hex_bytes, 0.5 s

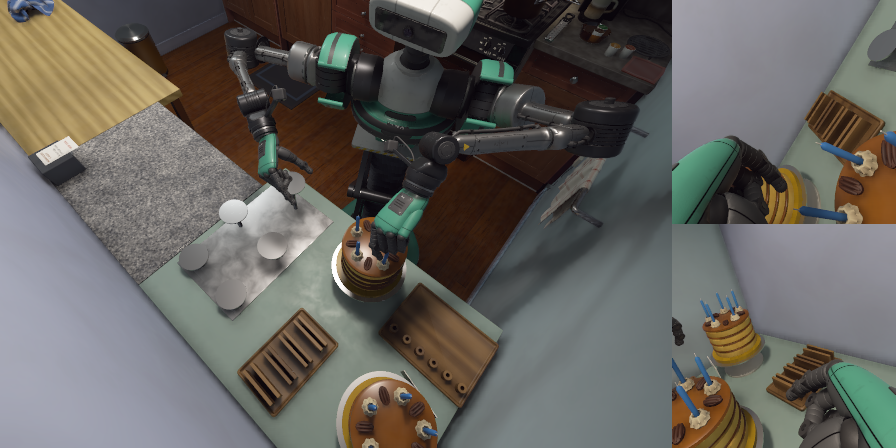R -79 610 458, 70 65 -29, -35 -3 -94, 60, tips 15 -5 124, 15 98 125, 6 44 74, -10 40 66, -22 39 60. L 124 587 279, 15 94 -30, 80 7 60, 29, tips 15 -16 124, 15 -78 125, 6 -42 72, -10 -40 63, -21 -39 58. Base. Camera 887, 1 87 50, 100 -1 0

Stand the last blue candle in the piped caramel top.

8008008008008008005F6800800800800800800800800800800800800800800800607BD374388598EA78AAA800800800800800800800800800801801822800800800800800800
